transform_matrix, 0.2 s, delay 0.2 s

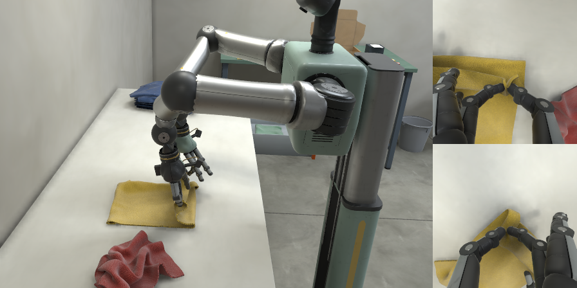R 435 -176 872, -15 0 -99, -81 57 12, 1, tips 0 -8 144, 23 88 140, 0 11 146, -23 83 142. L 443 30 875, -21 1 -98, -3 100 2, 2, tips 0 13 143, 23 -83 142, 0 -7 143, -23 -83 142. Base. Camera 344 1246 1625, -1 -91 -41, -100 -1 5
right matrix: -0.563 -0.813 -0.150 0.435 -0.823 0.569 0.002 -0.176 0.083 0.125 -0.989 0.872; gripper: 0.001; thumb: 0.000 -0.008 0.144; index: 0.023 0.088 0.140; middle: 0.000 0.011 0.146; ring: -0.023 0.083 0.142
left matrix: -0.977 -0.035 -0.210 0.443 -0.037 0.999 0.009 0.030 0.209 0.017 -0.978 0.875; gripper: 0.002; thumb: 0.000 0.013 0.143; index: 0.023 -0.083 0.142; middle: 0.000 -0.007 0.143; ring: -0.023 -0.083 0.142
base: 0.000 0.000 0.000

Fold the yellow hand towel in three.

right matrix: -0.631 -0.757 -0.168 0.437 -0.769 0.640 0.002 -0.180 0.106 0.130 -0.986 0.873; gripper: 0.045; thumb: 0.000 -0.031 0.145; index: 0.023 0.103 0.129; middle: 0.000 0.029 0.147; ring: -0.023 0.103 0.129
left matrix: -0.973 -0.050 -0.225 0.445 -0.053 0.999 0.007 0.035 0.225 0.019 -0.974 0.876; gripper: 0.041; thumb: 0.000 0.029 0.145; index: 0.023 -0.102 0.129; middle: 0.000 -0.028 0.147; ring: -0.023 -0.103 0.129
